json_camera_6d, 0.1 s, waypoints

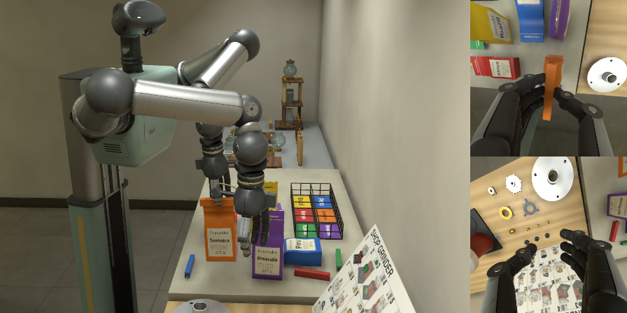R 36 201 1134, 1 95 33, 33 -31 89, 38, tips 0 -29 145, 23 27 147, 0 27 147, -23 27 147. L -46 123 1424, 10 90 41, -11 42 -90, 8, tips 0 15 143, 23 -11 146, 0 -11 146, -23 -11 146. Base. Camera 821, -1 -95 -32
{"right": {"position": [0.036, 0.201, 1.134], "rotation": [-0.945, -0.099, 0.312, 0.327, -0.311, 0.892], "gripper": 0.038, "thumb": [0.000, -0.029, 0.145], "index": [0.023, 0.027, 0.147], "middle": [0.000, 0.027, 0.147], "ring": [-0.023, 0.027, 0.147]}, "left": {"position": [-0.046, 0.123, 1.424], "rotation": [0.989, -0.042, -0.140, -0.109, 0.424, -0.899], "gripper": 0.008, "thumb": [0.000, 0.015, 0.143], "index": [0.023, -0.011, 0.146], "middle": [0.000, -0.011, 0.146], "ring": [-0.023, -0.011, 0.146]}, "base": [0.000, 0.000, 0.000]}

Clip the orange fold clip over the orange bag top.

{"right": {"position": [0.035, 0.200, 1.135], "rotation": [-0.945, -0.097, 0.312, 0.326, -0.309, 0.893], "gripper": 0.038, "thumb": [0.000, -0.029, 0.145], "index": [0.023, 0.027, 0.147], "middle": [0.000, 0.027, 0.147], "ring": [-0.023, 0.027, 0.147]}, "left": {"position": [-0.031, 0.074, 1.447], "rotation": [0.962, -0.191, 0.197, 0.256, 0.372, -0.892], "gripper": 0.000, "thumb": [0.000, -0.018, 0.123], "index": [0.023, 0.011, 0.135], "middle": [0.000, 0.010, 0.136], "ring": [-0.023, 0.010, 0.135]}, "base": [-0.001, 0.000, 0.000]}
